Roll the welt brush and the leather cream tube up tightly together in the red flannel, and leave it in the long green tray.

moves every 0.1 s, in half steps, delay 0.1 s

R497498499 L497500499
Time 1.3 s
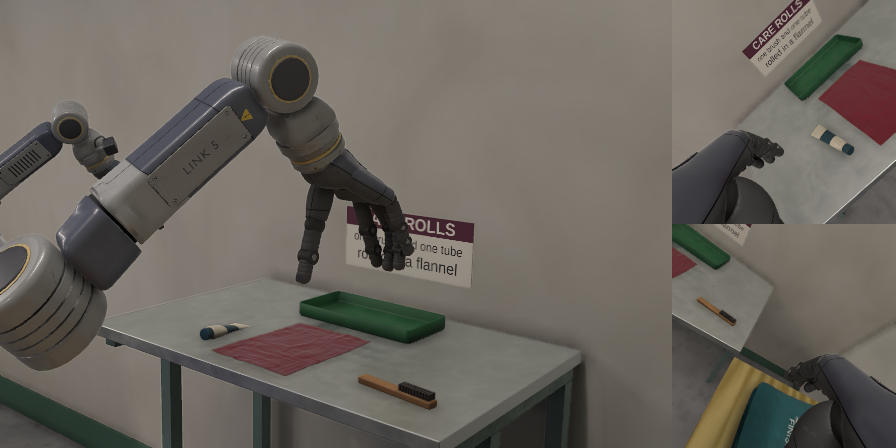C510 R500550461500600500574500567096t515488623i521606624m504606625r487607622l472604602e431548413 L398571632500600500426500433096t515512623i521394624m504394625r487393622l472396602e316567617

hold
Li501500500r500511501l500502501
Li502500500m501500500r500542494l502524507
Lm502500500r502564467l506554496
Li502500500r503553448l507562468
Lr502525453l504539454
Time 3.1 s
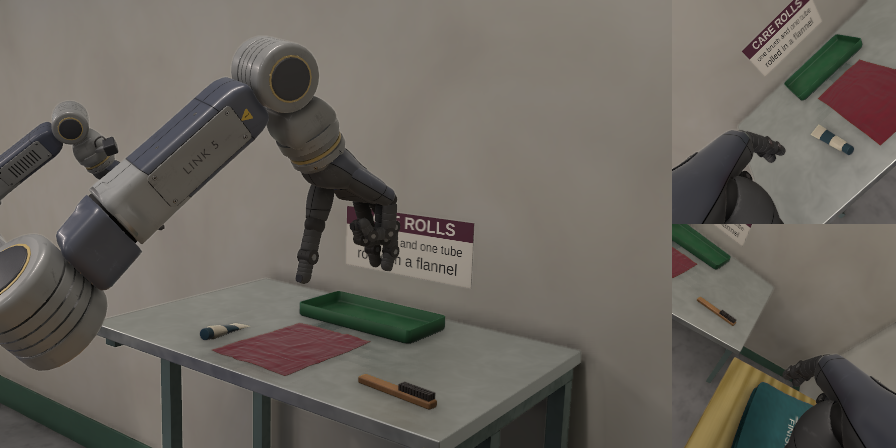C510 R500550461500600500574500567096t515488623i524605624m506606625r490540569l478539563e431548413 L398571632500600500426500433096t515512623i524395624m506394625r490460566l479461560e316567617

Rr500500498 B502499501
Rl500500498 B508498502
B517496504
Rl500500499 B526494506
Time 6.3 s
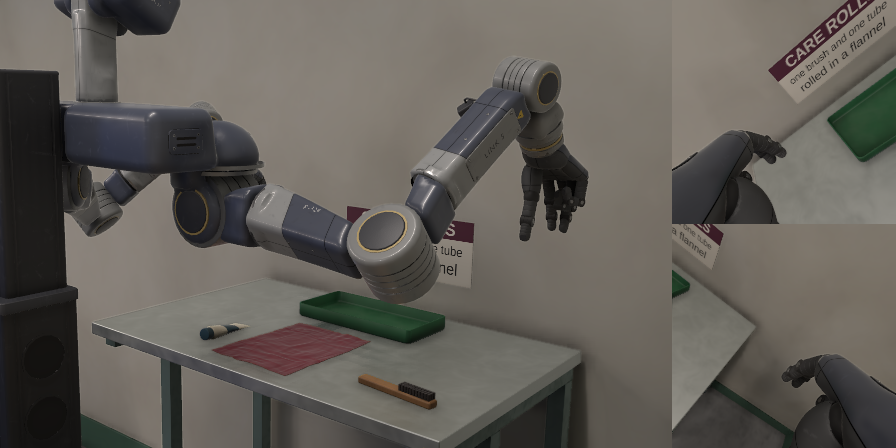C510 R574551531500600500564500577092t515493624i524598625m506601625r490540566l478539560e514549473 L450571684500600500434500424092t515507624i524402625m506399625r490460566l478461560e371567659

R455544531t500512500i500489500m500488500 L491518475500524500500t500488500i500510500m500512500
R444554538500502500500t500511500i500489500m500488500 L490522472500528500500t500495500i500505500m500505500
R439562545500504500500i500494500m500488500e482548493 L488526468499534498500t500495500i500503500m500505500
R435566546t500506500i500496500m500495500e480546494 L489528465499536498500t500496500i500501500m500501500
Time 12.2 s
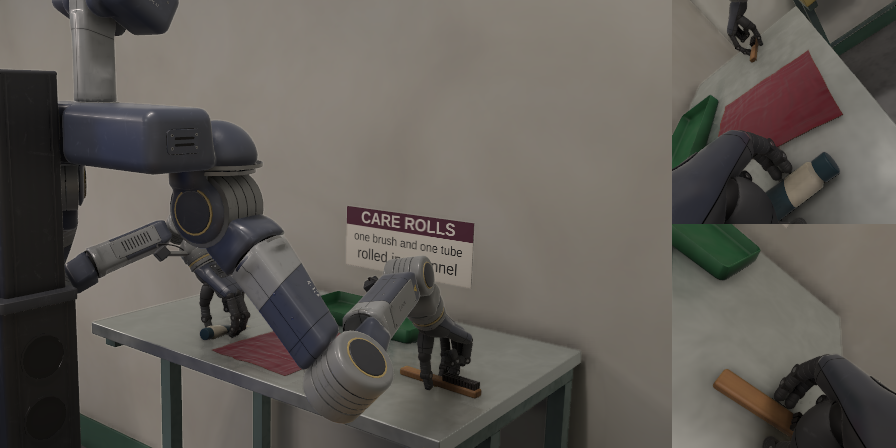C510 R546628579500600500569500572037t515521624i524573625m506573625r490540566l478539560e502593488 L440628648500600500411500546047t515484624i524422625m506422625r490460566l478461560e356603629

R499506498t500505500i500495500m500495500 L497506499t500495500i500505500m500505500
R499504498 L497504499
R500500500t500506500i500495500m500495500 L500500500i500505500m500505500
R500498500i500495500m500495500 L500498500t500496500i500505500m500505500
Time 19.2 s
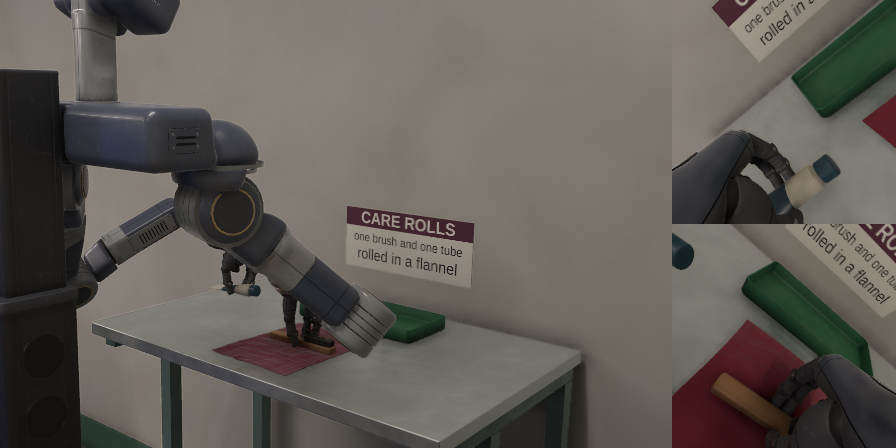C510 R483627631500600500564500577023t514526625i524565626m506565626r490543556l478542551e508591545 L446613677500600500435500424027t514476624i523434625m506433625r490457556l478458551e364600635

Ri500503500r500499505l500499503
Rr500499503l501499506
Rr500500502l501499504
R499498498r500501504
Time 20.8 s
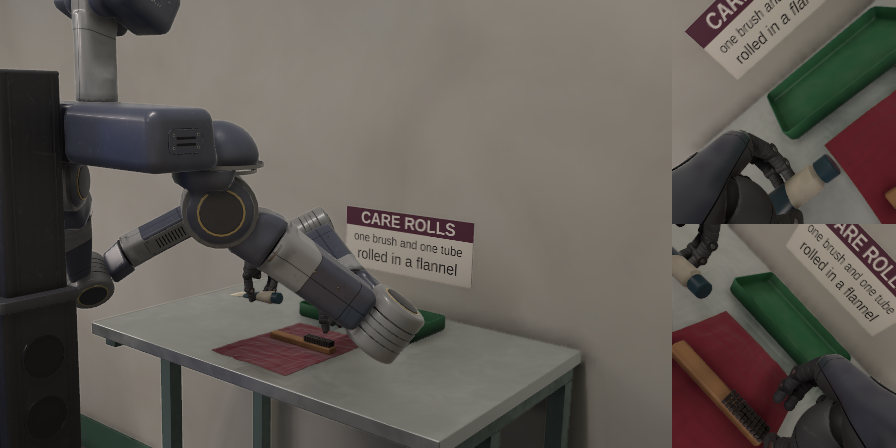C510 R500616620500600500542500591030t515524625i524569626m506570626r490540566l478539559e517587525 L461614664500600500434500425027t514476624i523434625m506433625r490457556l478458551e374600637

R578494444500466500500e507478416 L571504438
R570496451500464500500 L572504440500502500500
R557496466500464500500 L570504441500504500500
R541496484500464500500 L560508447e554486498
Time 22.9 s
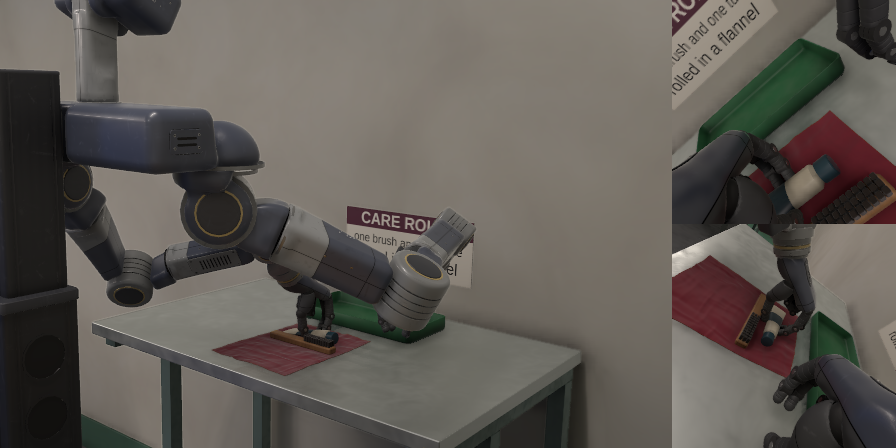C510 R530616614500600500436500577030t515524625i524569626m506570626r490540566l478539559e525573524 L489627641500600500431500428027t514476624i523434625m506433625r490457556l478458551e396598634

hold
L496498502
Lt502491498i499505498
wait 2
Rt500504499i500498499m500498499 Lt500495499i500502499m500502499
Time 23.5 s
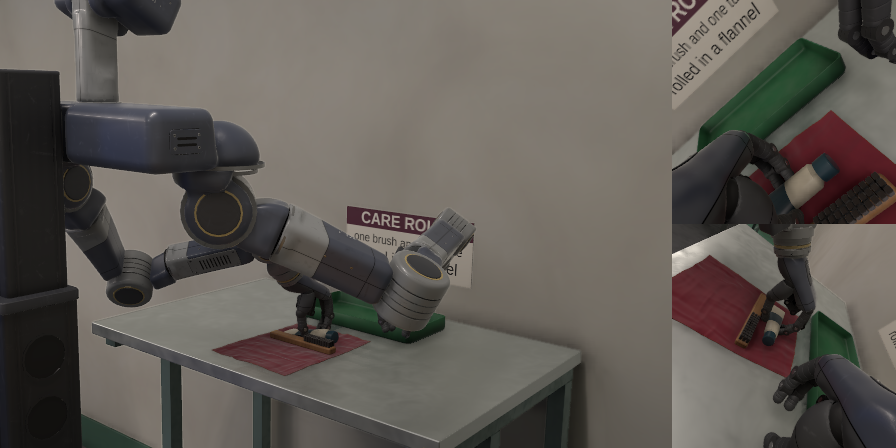C510 R530616614500600500436500577030t515524625i524569626m506570626r490540566l478539559e525573524 L489627641500600500431500428027t515476624i523435625m506434625r490457556l478458551e396598634

Rt500508498i499496499m500496498r500500498l501500498 Lt499500500i500500501m500499500
Rt500503500i500499500m500498500r499500500l501500500 L500498500t499501500i500498500m500498500
Rt500504499i500498500m500498500r500500499l500500499 Lt499502500i500497500m500497500
Rt501507498i500496499m500497499r500500497l500500498 Lt500503500i500497500m500496500
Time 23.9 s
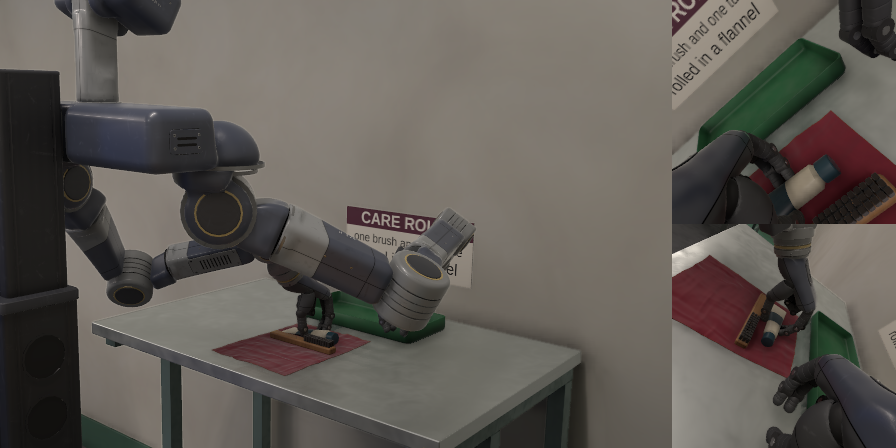C510 R530616614500600500436500577023t515529624i524567625m506567625r490540565l479539559e525573524 L490627641500600500431500428030t515478624i523433625m506432625r490457556l478458551e396598634

Rt500497500i500500501m500500501r500500501l500500501 Lm500497500
Ri500502501m500501501
Rt499493502i500503501r500500502l500500502 Li500499500
Rm500501500
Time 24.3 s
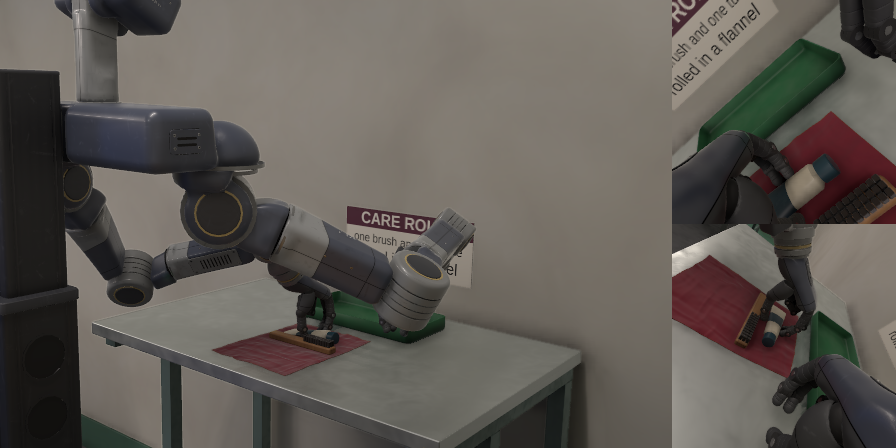C510 R530616614500600500436500577024t515528623i524567626m506567625r490540566l479539559e525573524 L490627641500600500431500428035t515480624i523430625m506428625r490457556l478458551e396598634

L498498501
L499490503
L499478503i500498500m500499500r500501502l500501501
L499468503500502500500t500499500l500500503
L499460503500506500500r500500505l500501504
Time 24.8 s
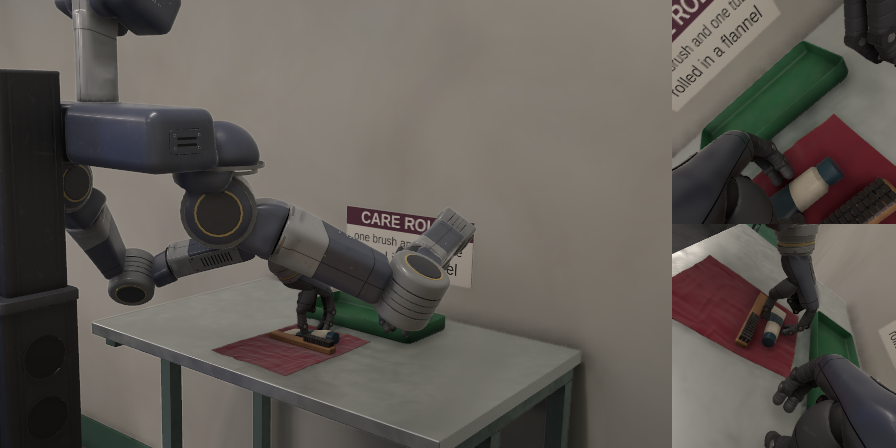C510 R530616614500600500436500577026t515526624i524567626m506567625r490540566l478539560e525573524 L490625641500600500431500428036t515480624i523429625m506428625r490458556l478458551e397597635

L498462505502512499500i500499500r500501504l501502506e502482519
L495476509500520500500m500499500r500501507l501502503e489486520
L493488514500528500500l501501502
L492494517500534500500r500501504l500500502
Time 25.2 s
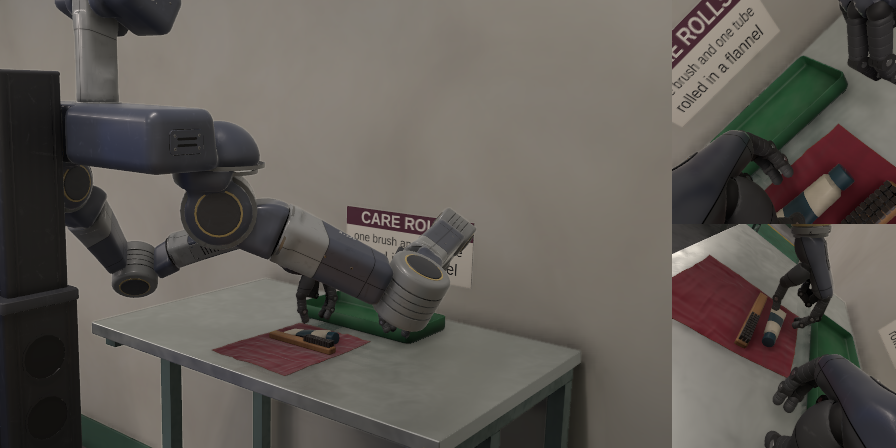C510 R530616614500600500436500577026t515526624i524567626m506567625r490540566l478539560e525573524 L490618643500600500424500435037t515479624i523427625m506427625r490459562l478460557e396594639

R495500502 L494498516500536500500r500500502
R492500506500498500500 L495500518500536500500
R488500512 L493500518499538498500l501500501
R485500520500496500500 L493498518499538498500
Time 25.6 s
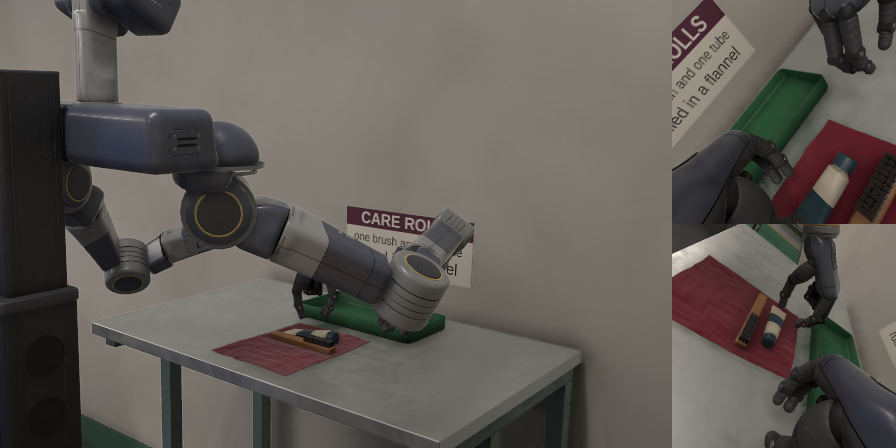C510 R530616614500600500436500577026t515526624i524567626m506567625r490540566l478539560e525573525 L489617647500600500409500458037t515479624i523427625m506427625r490460566l478460559e391593641

R481500526 L493498518500536500500l501501501
R475500528500496500500e500492529 L495500518500536500500
R477500528500494500500 L495500518500538500500
R477500528 L492500517500538500500
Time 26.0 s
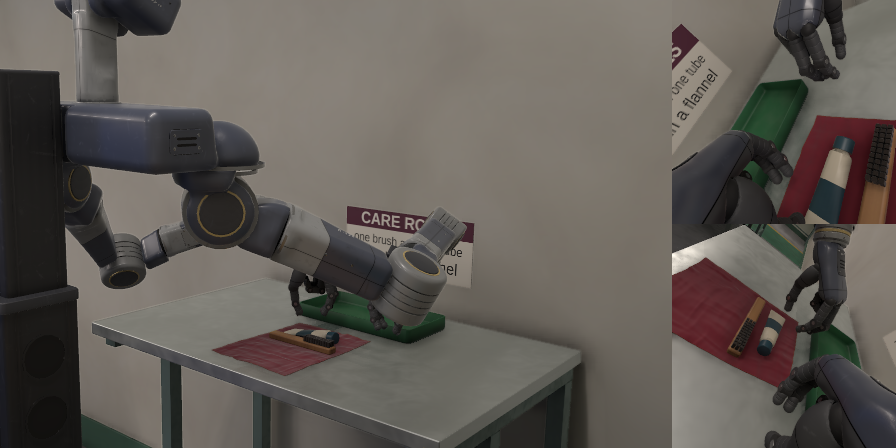C510 R526616620499600500434500575026t515526624i524567626m506567625r490540566l478539560e525572530 L488617651500600500401500485037t515479624i523427625m506427625r490459566l479461560e388591644

R475500528502496499500 L492500517500536500500
R477502528501494497500 L495500518500536500500e505478515
R477502528 L494498516500538500500
R477500528500496500500 L493498518502538499500
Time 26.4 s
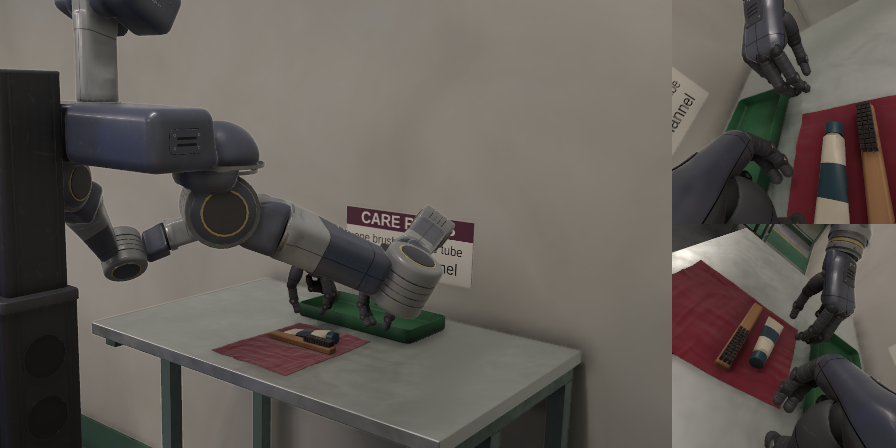C510 R521617627500600500431500572026t515526624i524567626m506567625r490540566l478539560e524572536 L487618655500600500401500514037t515479624i523427625m506427625r490459566l479461560e388587647

R477500528500494500500 L494500516501536497500
R477500528 L494500516500536500500
R479500527500496500500 L494500516501536502500
R479500527501496502500e492490532 L494500516500534500500
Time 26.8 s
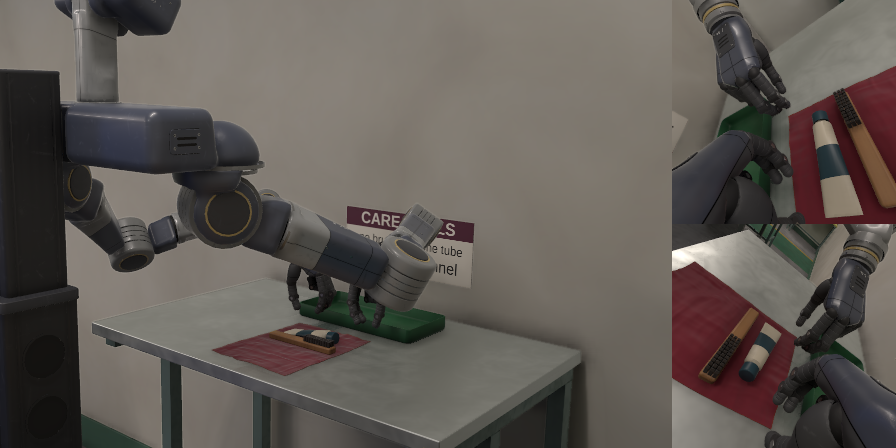C510 R516617633500600500428500570026t515526624i524567626m506567625r490540566l478539560e522571543 L486618659500600500409500542037t515479624i523427625m506427625r490459566l479461560e392583649

R481500521502496499500 L495500513500530500500
R487500515 L497498508500520500500
R492500506500498500500 L496496502500512500500
L497496499
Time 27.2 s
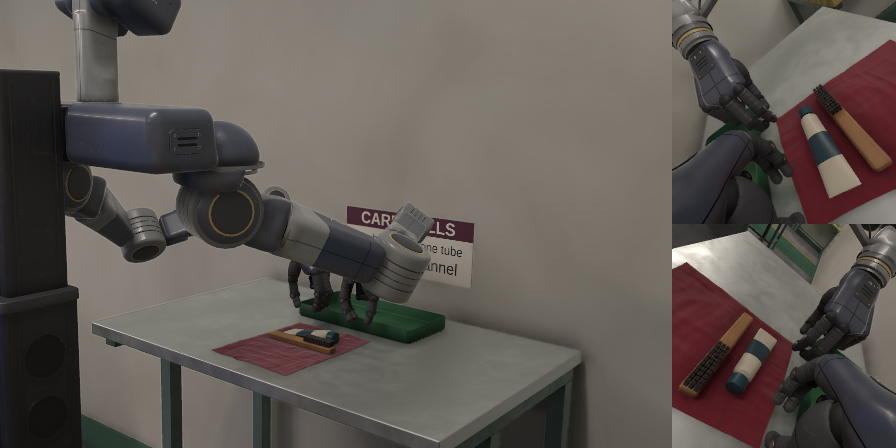C510 R513618638500600500426500568026t515526624i524567626m506567625r490540566l478539560e521570548 L485618662500600500420500560037t515479624i523427625m506427625r490459566l479461560e397579650

hold
R499498498 L499500498
hold
R499502498 L497504499t500496500i501504500m500504500
R499512498 L497512499
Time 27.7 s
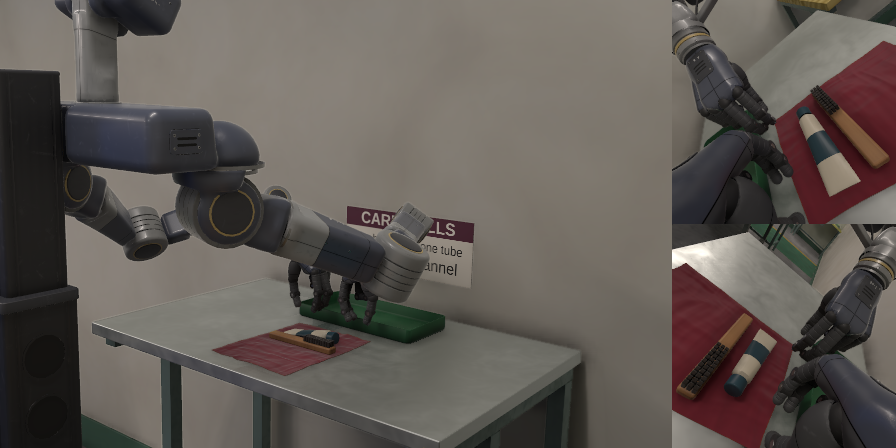C510 R513618639500600500426500567026t515526624i524567626m506567625r490540566l478539560e521570548 L485618662500600500422500562037t515479624i523427625m506427625r490459566l479461560e398578650

R500522500 L499524498t500496500i500504500m500504500
R500532500 L502534499t500499500i499500500m501500500
R500534500 L500536500t501494499i499502499m500502499r500500499l500500499
R499530498 L497530499t500499500i500501500m500501500r500501500l500500499
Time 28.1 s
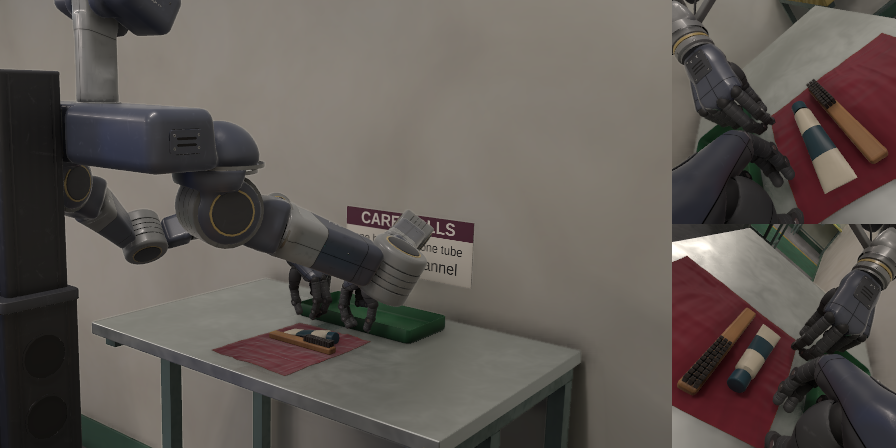C510 R513623639500600500426500567026t515526624i524567626m506567625r490540566l478539560e519572549 L485623662500600500422500562029t515475624i524431625m506431625r490459566l479461560e398580649

R499522498 L497520499t501495499i500503500m500503500r500500499
R499512498 L499512498t501491498i500505499m500505499r500500497l501500497
R497506499 L498506496t500500501i500499500m501500500r500500501l500500501
Lt500497500i500501500m500502500r500500499l500499500
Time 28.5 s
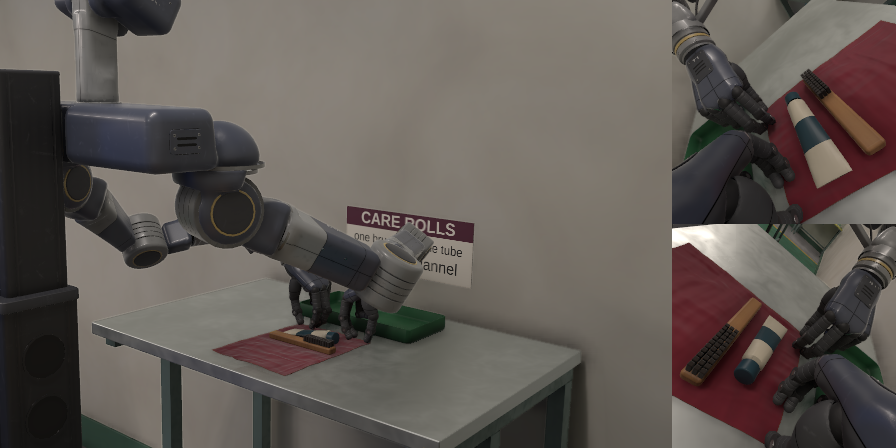C510 R513628639500600500426500567026t515526624i524567626m506567625r490540566l478539560e518574549 L485628662500600500422500562021t516470623i523434625m506433625r490460565l479461558e398581648

Lt500494499i500503500m500503500r500499498l500499498
Rt501500500 L498506501t500496499i500503500r500500497
R499504498 Lt500499500m500502500r500500497
Lr500500497l500499498
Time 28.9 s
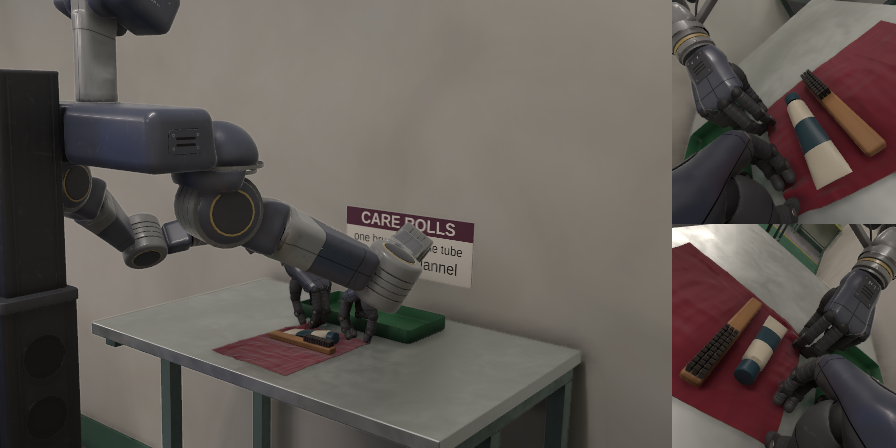C510 R513628639500600500426500567026t515526624i524567626m506567625r490540566l478539560e518574549 L486628662500600499422501562013t516464622i523436625m506436624r490459563l479460556e399581648

Rt501502500i500498500m500498500 Lt499503501
Rt500505500i500495500m500495500 Lt500498500i500503500m500502500r500499498
R497504499 L497506499t500492498i499505499m500504499r500499498l500500498
R497504499t500505500i500494500m500495500 Lt501491497i499506499m500505498r500499498
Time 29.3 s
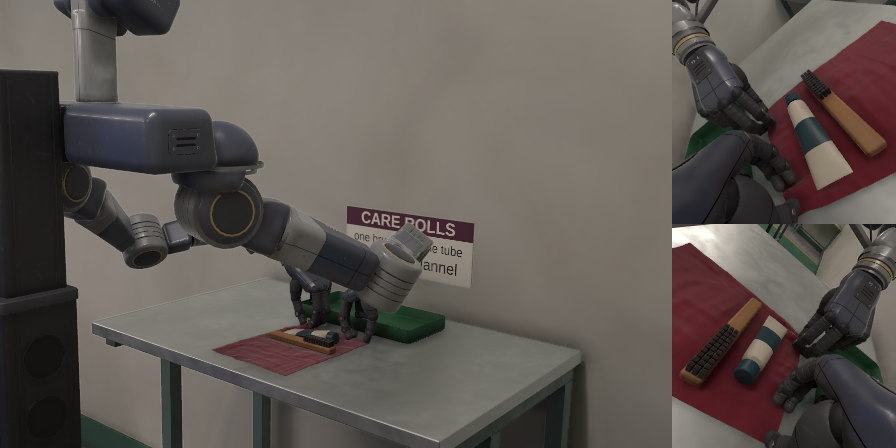C510 R513628639500600500426500567024t515527624i524566626m506566625r490540566l478539560e518574549 L486628662500600499422501562013t516465623i523436625m506437624r490459560l478459554e399581648

R497504499t500504500i500493500m500494500 L499506498t501492498i499506499m500505499r500499498l500499498
R496504500t500504500i500493499m500495500 L501504497i500506499r500499498l500499498
R496506500t500504500i500492499m500494500 L499504498
R496506500t500504500i500492499m500494500 L499504498t500497499i500505499m500502499r499499498
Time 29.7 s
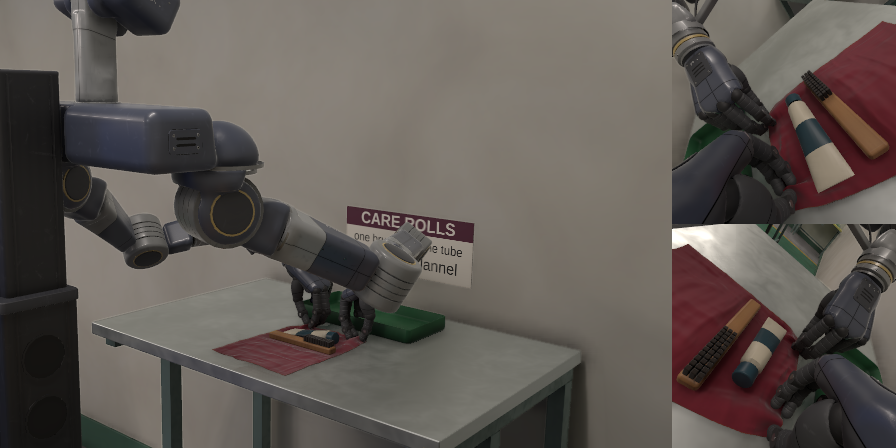C510 R512628640500600500426499567012t515533624i524561626m506559626r490540566l478539560e518574550 L486628661500600499422501562000t517456621i523440624m506442623r490458558l478458552e399581648

R497504499t500504500i500498500m500494500 L500504496m500503499
R497504499t500504500m500494499 L500504496i499504499
R497504499t500504500i499501499m500494499 L500504496
R496504502t500505500m500494500 L500504496t500496499i499503499
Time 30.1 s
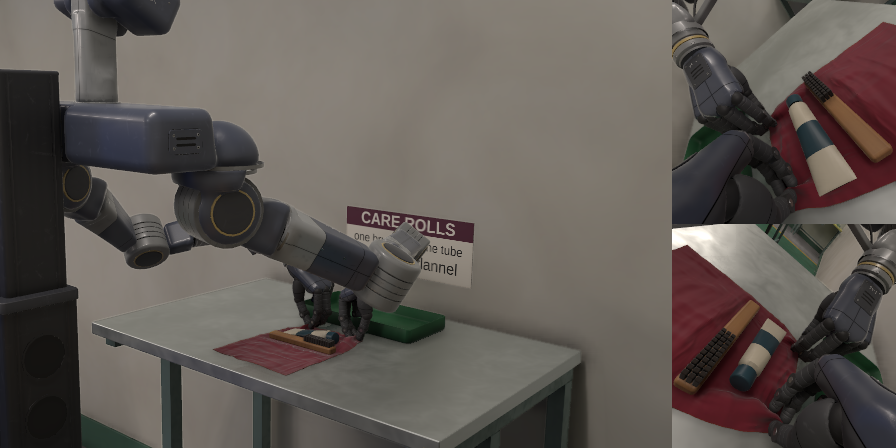C510 R511628640500600500426500567002t515537624i524557626m506552626r490540566l478539560e518574550 L487628661500600499422501562000t517456621i523443624m506444623r489457556l478458551e400582647

R495504502t500505500 L501504497e501494502
Rt500503499i500498500m499498499 L501504497
R496506500t501510497i500495499m499495497r500500499l501500499 L501504497i500503500
R496506500t501516494i499492498m499492495r500500497l501500497
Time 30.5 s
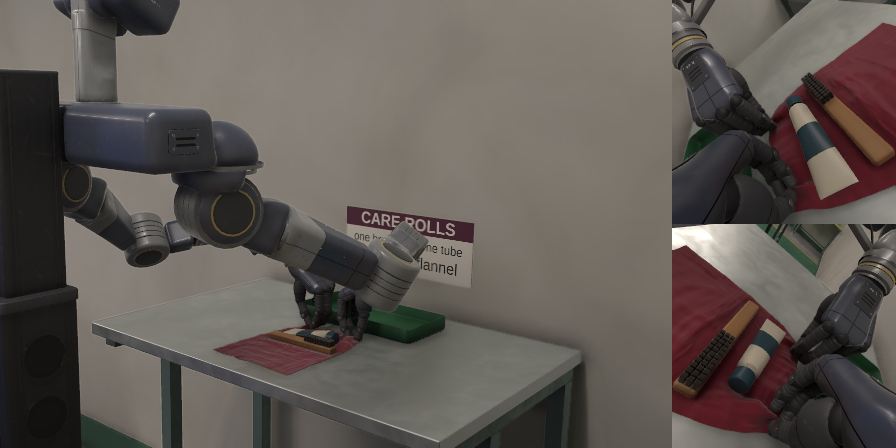C510 R511627641500600500426500567001t515538626i523558625m507550627r490540566l478539560e517574551 L488628660500600500422500562000t516456621i523443624m506444623r489457556l478458551e400581648

Rt501517494i499493498 Lt500495498m499502499
R497500497502500499500r500500497 L497502497504498498500t500494498i500503499
R494494496505500496500r500500497l501500498 L496496495507498495500m500502500
R492484492511500491500l501500498e511500475 L492486492510500493500
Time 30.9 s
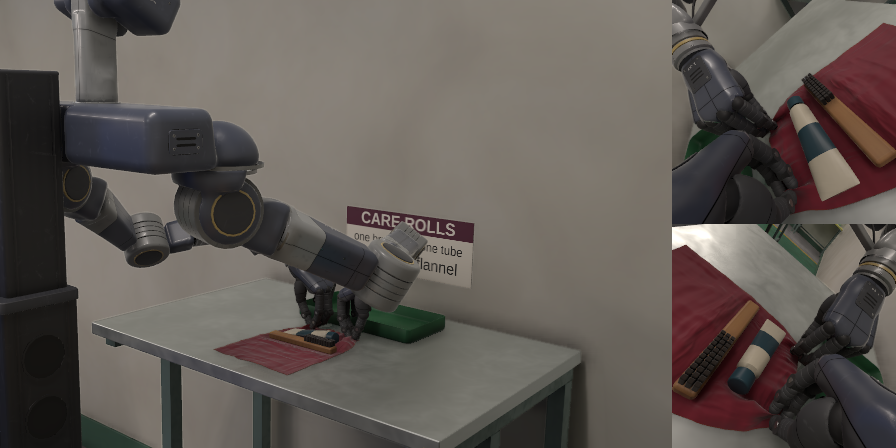C510 R511628641501600501426500567000t517542624i524554625m507548625r490540563l479539557e517574550 L488628660501600500421500562000t516457622i523444624m506445623r489457556l478458551e399581648

R491474489517500488500i498494498r500500497l500500498e516500462 L491474489515500489500i499504499m500502500
R490474487515500489500r500500497l500500498 L490472487516500486500
R491480491511500491500l500500498 L491480489512500488500t501494498m500502499
R496488495507500495500r500501497l500501498 L496488495m500502499
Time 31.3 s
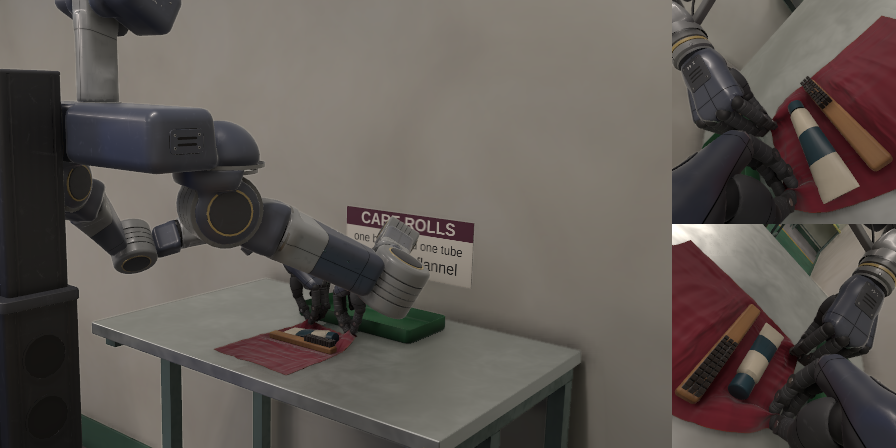C510 R509623640508599510426499567000t517543624i523555625m507548625r490540560l479539554e520575543 L487624659509599510421500562000t516457622i523444624m506446623r489457556l478458551e392585648

Rl500501498 Lt501493498
R499498498 Li499505498
Rr499501499l500501499 L499498498m500503499
hold
